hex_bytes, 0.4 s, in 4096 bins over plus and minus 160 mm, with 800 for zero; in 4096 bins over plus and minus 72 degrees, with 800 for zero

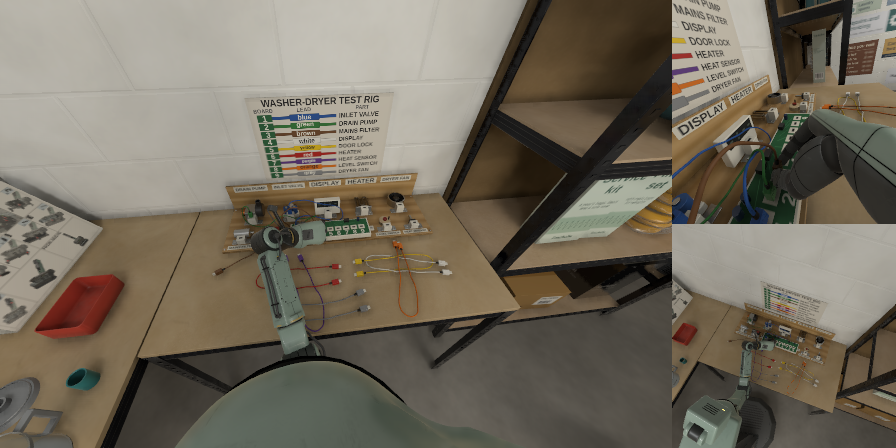R -85 637 596, -4 72 70, 99 -4 9, 1, tips 21 41 148, 21 70 150, 8 54 76, -13 52 67. Base. Head -17 46. Camera 1516, 0 72 70, 100 0 0

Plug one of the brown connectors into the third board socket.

7DF7FD8348237D07D2FFF800800800800800800800800800800800800800800800800800
